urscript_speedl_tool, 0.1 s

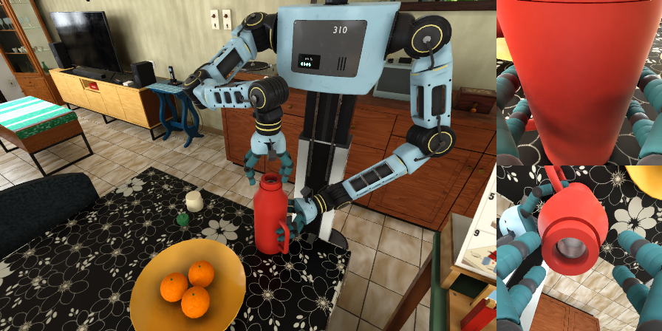R 36 400 524, 0 100 0, -100 0 -5, 67, tips 18 -41 130, 19 42 131, -19 41 131, -19 -41 131. L 57 584 528, -94 18 -28, -29 0 96, 89, tips 19 52 131, 19 -53 132, -19 -53 132, -19 52 132. Base. Camera 677, -2 57 82, 100 4 0

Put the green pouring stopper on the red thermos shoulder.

speedl(in_tool([-0.070, 0.250, -0.030, 0.00, 0.00, -1.28]), a=5) # right
rq_move(103) # right
set_thumb([0.000, 0.000, 0.000]) # right
set_index([0.000, 0.000, 0.000]) # right
set_middle([0.000, 0.000, 0.000]) # right
set_ring([0.000, 0.000, 0.000]) # right
speedl(in_tool([0.000, 0.000, 0.000, 0.00, 0.00, 0.00]), a=5) # left
rq_move(86) # left
set_thumb([0.000, 0.000, 0.000]) # left
set_index([0.000, 0.000, 0.000]) # left
set_middle([0.000, 0.000, 0.000]) # left
set_ring([0.000, 0.000, 0.000]) # left
set_base([0.000, 0.000, 0.00])
